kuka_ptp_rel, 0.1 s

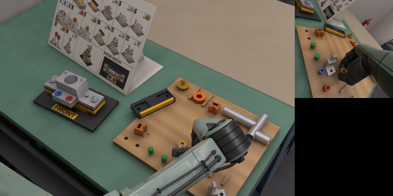R joints 36 10 89 30 -78 -56, 557 -207 40, 0 0 -100, 94 34 0, 17, tips 20 37 148, 30 70 150, 8 76 149, -13 49 72. Torso joints 807. Base. Camera 15 -265 819, 64 25 -73, 36 -93 -1

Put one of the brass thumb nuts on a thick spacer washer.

PTP_REL {A1 -0.05, A2 0.06, A3 0.39, A4 -0.06, A5 -0.37, A6 0.27}
GRIP(1.9)
